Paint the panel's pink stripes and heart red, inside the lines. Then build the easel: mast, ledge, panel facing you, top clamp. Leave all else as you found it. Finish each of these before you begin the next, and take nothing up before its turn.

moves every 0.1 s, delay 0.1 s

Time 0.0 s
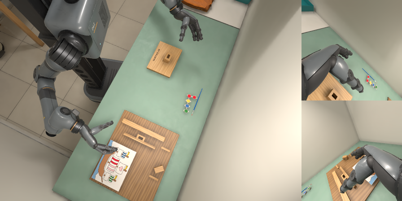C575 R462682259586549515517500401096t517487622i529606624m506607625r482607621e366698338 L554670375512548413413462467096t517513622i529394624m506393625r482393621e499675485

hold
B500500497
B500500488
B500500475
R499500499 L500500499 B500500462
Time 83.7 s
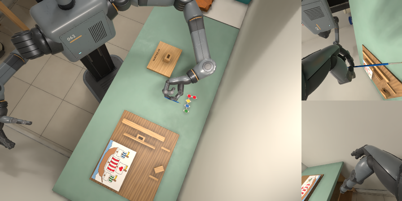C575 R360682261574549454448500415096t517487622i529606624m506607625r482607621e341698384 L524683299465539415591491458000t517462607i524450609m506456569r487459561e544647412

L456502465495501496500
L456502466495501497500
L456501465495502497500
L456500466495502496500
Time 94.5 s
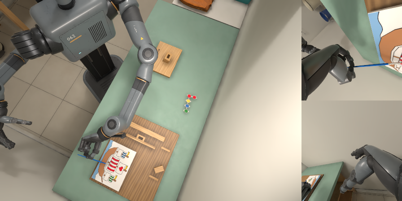C575 R360682261574549454448500415096t517487622i529606623m506607625r482607621e341698384 L430697235464507407581453465000t517462607i524450609m506456569r487459561e502668350

L512501493
L501503498
L495505501
L495506502
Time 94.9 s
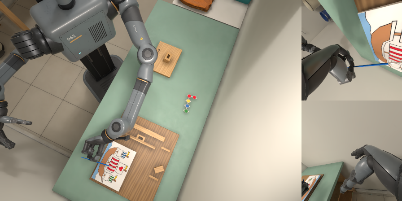C575 R360682261574549454448500415096t517487622i529606624m506607625r482607621e341698384 L434697232464507407581453465000t517462607i524450609m506456569r487459561e501668349

L495504502
L495502502
L496500502
L497499502
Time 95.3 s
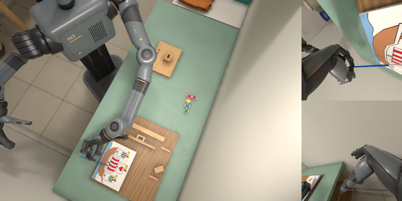C575 R360682261574549454448500415096t517487622i529606624m506607625r482607621e341698384 L432698233464507407581453465000t517462607i524450609m506456569r487459561e500669349

L498495501
L499492500
L500494500
hold
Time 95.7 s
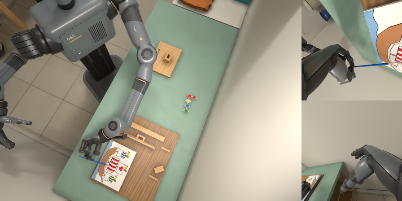C575 R360682261574549454448500415096t517487622i529606624m506607625r482607621e341698384 L431697233464507407581453465000t517462607i524450609m506456569r487459561e501668349

hold
L501486501
L503475501500501498500
L509478503501503492500
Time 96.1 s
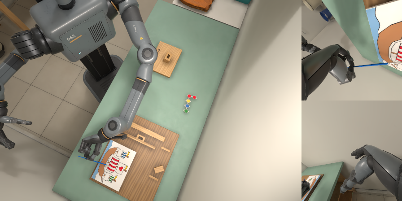C575 R360682261574549454448500415096t517487622i529606624m506607625r482607621e341698384 L431694234464507407581453465000t517462607i524450609m506456569r487459561e502666349

L515488506503505486500
L520493506505505484500
L521495506505506483500
L522497507505507483500
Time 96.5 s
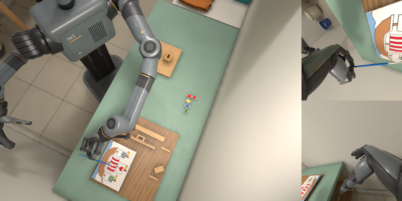C575 R360682261574549454448500415096t517487622i529606624m506607625r482607621e341698384 L437688236461517410570441459000t517462607i524450609m506456569r487459561e506652348

L522498507505507484500
L523499507505508484500
L524500507505509484500
L525500507505510484500
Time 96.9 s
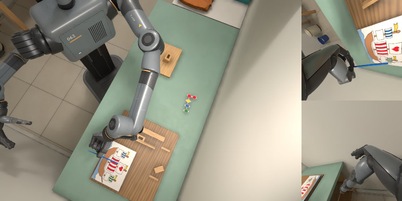C575 R360682261574549454448500415096t517487622i529606624m506607625r482607621e341698384 L447688239458534416548430447000t517462607i524450609m506456569r487459561e506641347

L526501507505511485500
L528503507505511486500
L531504507504511486500
L533505507504512486500
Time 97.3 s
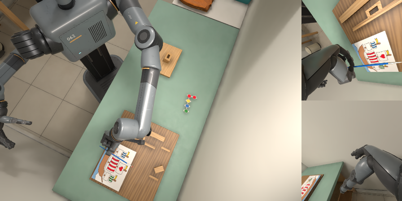C575 R360682261574549454448500415096t517487622i529606624m506607625r482607621e341698384 L459689243454550426523426436000t517462607i524450609m506456569r487459561e503635346

L535506508504513487500
L536507508503514488500
L538508508503513488500
L535508507502511490500
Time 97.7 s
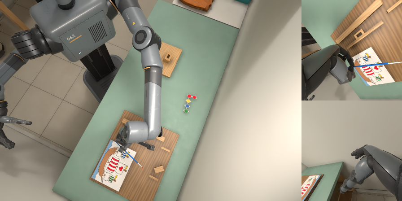C575 R360682261574549454448500415096t517487622i529606624m506607625r482607621e341698384 L474692247452562439495428431000t517462607i524450609m506456569r487459561e502635345

L530507506501510492500
L528507507501510493500
L530507508501510493500
L537509510501511492500
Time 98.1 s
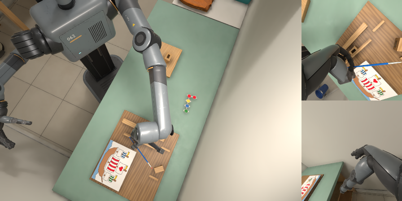C575 R360682261574549454448500415096t517487622i529606623m506607625r482607621e341698384 L488695250451570448474432432000t517462607i524450609m506456569r487459561e502636346

L544511513500514490500
L549511515500515490500
L551511517500515490500
L550512519500515490500e518490513
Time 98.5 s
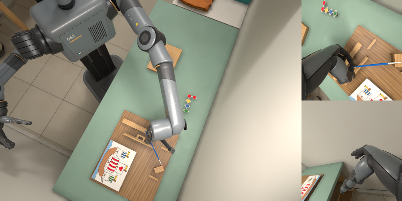C575 R360682261574549454448500415096t517487622i529606624m506607625r482607621e341698384 L507700256451577459452437439000t517462607i524450609m506456569r487459561e507637348

L549512521500515490500e519488515
L549510523500515489500e521490517
L548509525500515489500
L546508528500514489500
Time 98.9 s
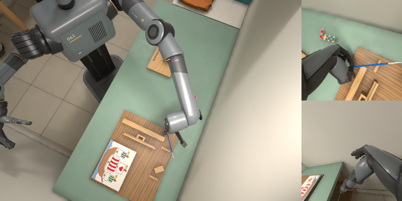C575 R360682261574549454448500415096t517487622i529606624m506607625r482607621e341698384 L528705266455584470431446452000t517462607i524450609m506456569r487459561e516633355

L545507531500514489500
L541505532501513489500
L537505532501512490500
L530503528501509492500
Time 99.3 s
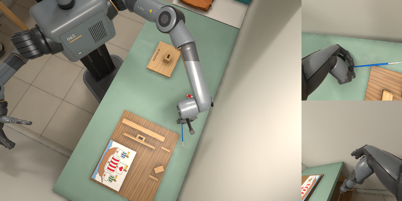C575 R360682261574549454448500415096t517487622i529606624m506607625r482607621e341698384 L548709280464591479415459468000t517462607i524450609m506456569r487459561e525627365

L523501523501507493500
L521501524501507492500
L524501528501508491500
L528499535501509490500
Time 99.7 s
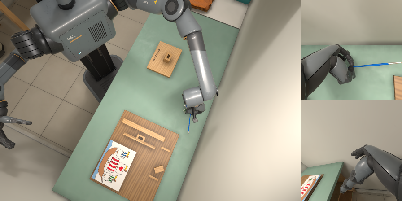C575 R360682261574549454448500415096t517487622i529606624m506607625r482607621e341698384 L560710291472595485407470480000t517462607i524450609m506456569r487459561e530622374

L530498542502510489500e513488535
L529497544502510488500e514492541
L527498543502509488500e512496541
L522508536502507490500e510504532
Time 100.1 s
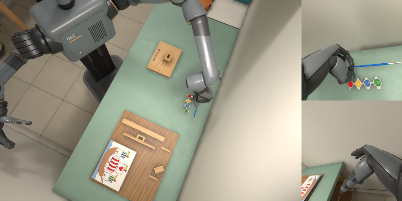C575 R360682261574549454448500415096t517487622i529606624m506607625r482607621e341697384 L573709309486599490401486493000t517462607i524450609m506456569r487459561e535617389

L515519526501505493500e507508517
L508526512e503508502
L503526503501500499500
L500520500
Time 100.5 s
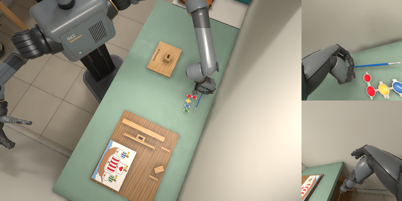C575 R360682261574549454448500415096t517487622i529606624m506607625r482607621e341698384 L580716321496600492400496501000t517462607i524450609m506456569r487459561e538619398

L499512500
L500505501
hold
L500501500
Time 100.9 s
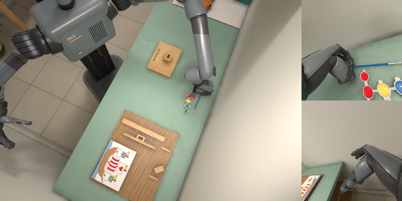C575 R360682261574549454448500415096t517487622i529606623m506607625r482607621e341698384 L580722321497600493400497501000t517462607i524450609m506456569r487459561e539622396

hold
Lt502498500
Lt501499500i500501499
Lt500501500i500499500
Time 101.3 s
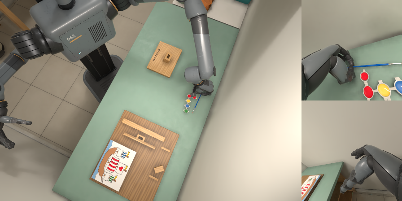C575 R360682261574549454448500415096t517487622i529606624m506607625r482607621e341698384 L580722321497600493400497501000t517462607i524450609m506456569r487459561e539622396

Lt500502500i500498500
Lt500502500i500498500
Lt500503500i500497500
Lt500506500i501492500m500500501r500500501
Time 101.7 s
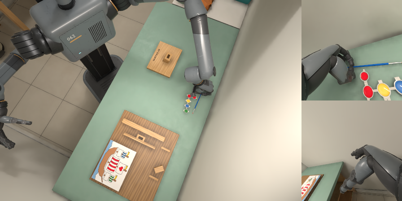C575 R360682261574549454448500415096t517487622i529606623m506607625r482607621e341698384 L580722321497600493400497501000t517464607i524449608m506456569r487459561e539622396

Lt500509501i501487501m500500503r500501503
Li501487501m500500504r500501504
Lt500504501i501490501m500500504
L500499500t500502500i500493501m500500503r500500502
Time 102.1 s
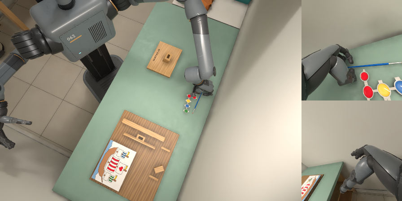C575 R360682261574549454448500415096t517487622i529606624m506607625r482607621e341698384 L580722321497600493400497501008t517471607i525438608m506456572r487460564e539622396

L500493500t500499499i500499500r500500502
L498487501t501500500
L493483503t501500500i500502500
L487483506t500501500i500500501
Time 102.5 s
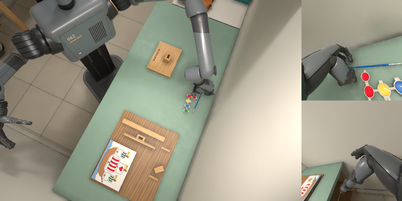C575 R360682261574549454448500415096t517487622i529606624m506607625r482607621e341698384 L579719321497600493400497501011t517472607i526434609m506456574r487460567e538621397

L478484510
L470486514e500491523
L463485517499502499500e500492527
L461483518499504498500
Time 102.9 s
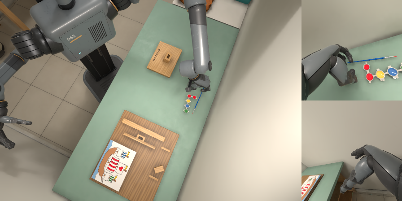C575 R360682261574549454448500415096t517487622i529606623m506607625r482607621e341698384 L570712325497600493400497501011t517473607i526434609m506456575r487460567e538616404

L466477515498509496500i500500499
L473471512497513493500
L480470510496515492500
L484473509496515493500
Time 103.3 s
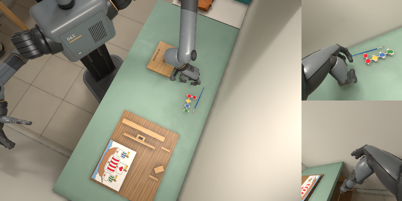C575 R360682261574549454448500415096t517487622i529606623m506607625r482607621e341698384 L556702331503599489401504514012t517473607i526434609m506456575r487460567e536611418

L488476509495515493500
L490479509494516493500
L493484511494516494500
L496488514493515494500
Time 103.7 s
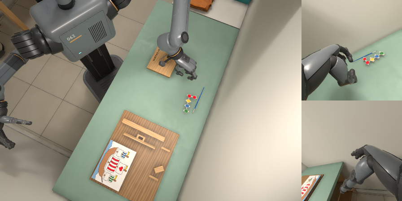C575 R360682261574549454448500415096t517487622i529606623m506607625r482607621e341698384 L550691335510597480408517536012t517473607i526434609m506456575r487460567e532613435

L499493514492515494500
L500498514493514495500
L501502512494511496500
L502503510495509497500
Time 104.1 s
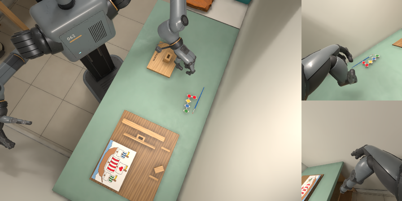C575 R360682261574549454448500415096t517487622i529606624m506607625r482607621e341698384 L549688340513594467420529553012t517473607i526434609m506456575r487460567e525624455

L503504511495509497500
L502504513494511496500
L500505515493513494500
L499505517493514493500
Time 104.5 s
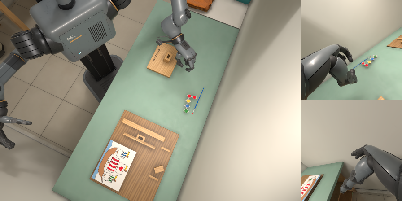C575 R360682261574549454448500415096t517487622i529606623m506607625r482607621e341698384 L550689345512590458431538561012t517473607i526434609m506456575r487460567e517631465

L496503516494514492500
L493500515495514490500
L491497514496514489500
L488495513496514489500
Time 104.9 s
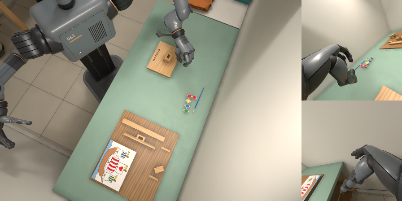C575 R360682261574549454448500415096t517487622i529606623m506607625r482607621e341698384 L548690351513584448451552570012t517473607i526434609m506456575r487460567e507630472

L486494511497514490500
L486493509499513491500
L489495506500510494500
L493497504499506496500e495490499
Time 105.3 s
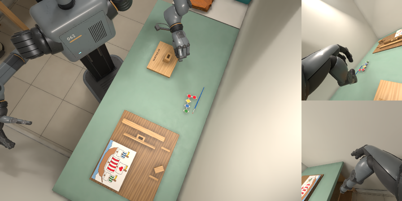C575 R360682261574549454448500415096t517487622i529606624m506607625r482607621e341698384 L542687356515580441475560576012t517473607i526434609m506456575r487460567e502620472

L496499502
L499500501500501499500
L500500500
hold
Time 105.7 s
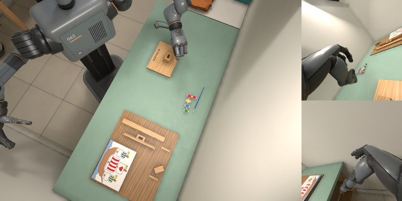C575 R360682261574549454448500415096t517487622i529606624m506607625r482607621e341698384 L540686357515579440482562576012t517473607i526434609m506456575r487460567e500617472

B500500501
B500500510
B500500528
R501500500 L501499501 B500500547
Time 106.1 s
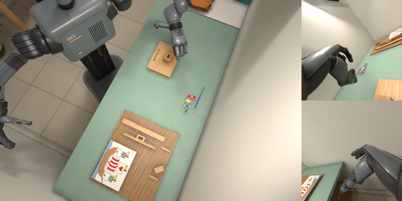C575 R361682261574549455448500415096t517487622i529606623m506607625r482607621e341698384 L541686358515579440481562576012t517473607i526434609m506456575r487460567e500617472

B500500558
L500500502 B500500560
R501500500 B500500553
B500500539
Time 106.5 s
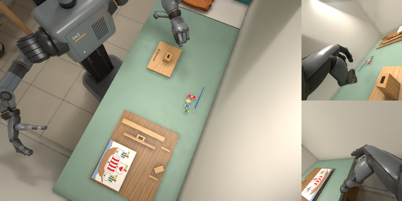C575 R383682254581549467462500407096t517487622i529606623m506607625r482607621e344698372 L545686379524579443469562573012t517473607i526434609m506456575r487460567e486617485

R499500499 L500500499 B500500520
hold
R498500500 L500500498
hold
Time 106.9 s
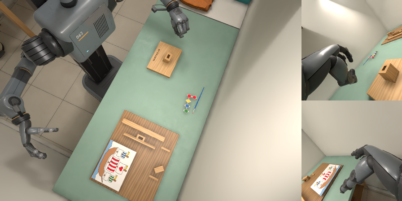C575 R394682252583549474470500405096t517487622i529606623m506607625r482607621e345698367 L546686389529579445464562570012t517473607i526434609m506456575r487460567e479617490

hold
hold
hold
hold
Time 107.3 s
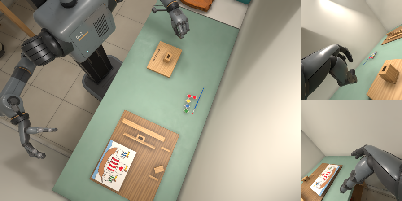C575 R393682252583549473469500405096t517487622i529606623m506607625r482607621e345698367 L546686388528579445464562570012t517473607i526434609m506456575r487460567e480617490

hold
Rr501490501
Rr504458495
Rr505437468
Rr504447448
Rr501475453
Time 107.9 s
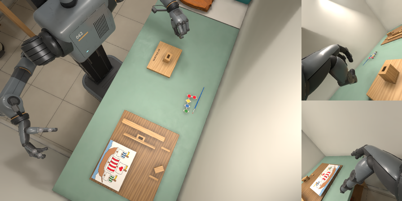C575 R393682252583549473469500405096t517487622i529606623m506607625r486565615e345698367 L546686388528579445464562570012t517473607i526434609m506456575r487460567e480617490

hold
Rr500500492
Rr500500497
R506498498502499499500t500501500m500499500 L497502494502501499500
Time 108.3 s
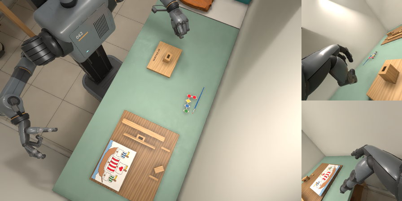C575 R393682252583549473469500405096t517487622i529606623m506607625r487540568e345698367 L546686388528579445464562570012t517473607i526434609m506456575r487460567e480617490

R514494496506497497500 L492505486506503498500
R524490492511495496500t500503501i500498501m500498500 L486508475511505498500
R531487490514494495500i500499500m500499500 L481511467515507497500
R531488491514494495500t500504501 L479511465514508497500
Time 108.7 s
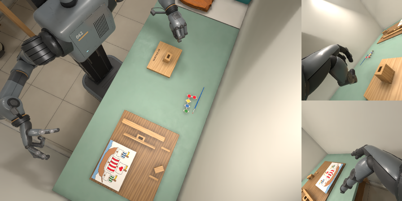C575 R399680251586548481474510404096t517488622i529606624m506606625r487540567e340696359 L542688383528583451469556577012t517473607i526434609m506456575r487460567e484616489

R528489493513496496500t500501500i500499500m500498500 L479508468512507498500
R525489496512497496500t500501500i500498501m500497500 L479506471510506499500
R525488497513497496500 L473504468508506500500e532511485
R530487496516497496500t500501501i500497501m500497500 L467501463506507502500
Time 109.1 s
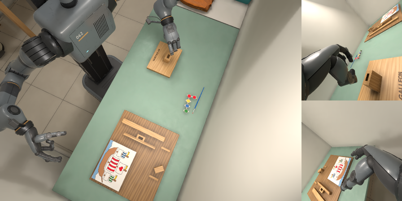C575 R412675248589545497481530407096t517491623i529604624m506604625r487540567e334692340 L533693369526590465479541589012t517473607i526434609m506456575r487460567e499613480

R533487497518498497500 L465493462502506504500
R533486498518500497500t500502501i500499500m500499500 L466485463498503506500
R532487500518501497500t500503501 L473475469493499507500
R532487502518501497500t500510502i500497501m500496500r500500498 L483467477488494508500
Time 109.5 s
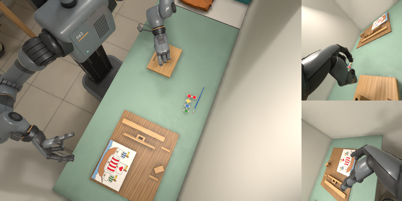C575 R425669248591539510486554417093t517492623i529601625m506601625r487540567e334685319 L519690353518593467483536592012t517473607i526434609m506456575r487460567e514629475

R530489504517501498500t500501500i500498500m500499500r500500501 L494467488487491508500e500504501
R527490504516502498500t500507501i500495501m500494500r500500499 L503473498489491506500e493507509
R526491505515503498500t500497499i500500499m500499500r500500501 L509479505492491505500e490510513
R528491507516503498500t500501500i500501500m500498500 L512484508494491504500e488503513
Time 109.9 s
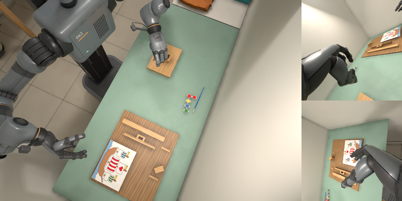C575 R439663250593533518487575435084t517498625i528598625m506599625r487540567e337677304 L515677346513588454469548582012t517473607i526434609m506456575r487460567e516633475

R530492508517504498500t500497499i500501499 L514487510495491503500e487505513
R530493509517505498500t500501500i500499500m500498500 L518490516495490503500e484530521
R531493511517505499500t500508501i500495501m500494500r500500498 L524491525496488503500
R532492514518505499500t500501499i500498500m500499500r500500501 L531493536497486503500
